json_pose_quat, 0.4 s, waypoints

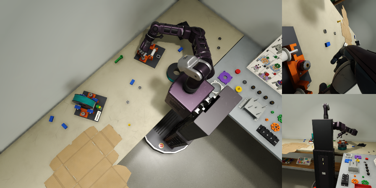R 482 -116 95, 38 27 -89, -58 82 1, 31, tips 13 9 93, 13 69 93, 5 37 62, -8 34 55, -18 33 50. Base. Camera -3 358 1305, 21 -20 -96, -70 -71 -1
{"arm": {"position": [0.482, -0.116, 0.095], "rotation": [0.227, -0.293, 0.926, 0.075], "gripper": 0.031, "thumb": [0.013, 0.009, 0.093], "index": [0.013, 0.069, 0.093], "middle": [0.005, 0.037, 0.062], "ring": [-0.008, 0.034, 0.055], "little": [-0.018, 0.033, 0.050]}, "base": [0.000, 0.000, 0.000]}

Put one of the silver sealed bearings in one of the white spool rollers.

{"arm": {"position": [0.422, -0.047, 0.083], "rotation": [0.217, -0.425, 0.871, 0.114], "gripper": 0.023, "thumb": [0.013, 0.016, 0.090], "index": [0.014, 0.063, 0.091], "ring": [-0.009, 0.034, 0.055]}}
